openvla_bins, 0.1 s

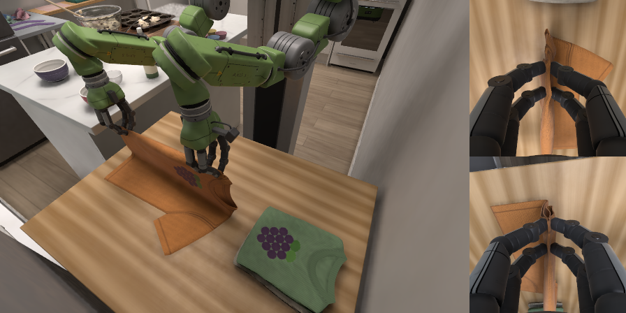R -352 -89 722, 12 73 67, 57 -60 56, 0, tips 18 -6 147, 18 10 148, -18 9 148, -18 -7 148. L -54 26 543, 12 73 67, -57 60 -55, 0, tips 19 7 147, 18 -9 148, -18 -8 147, -18 8 147. Base. Camera 578, -2 -69 -72

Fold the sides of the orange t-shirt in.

126 127 125 128 128 128 0 128 128 128 128 128 128 128 128 128 128 128 128 125 127 122 126 129 127 0 128 128 128 128 128 128 128 128 128 128 128 128 128 128 128
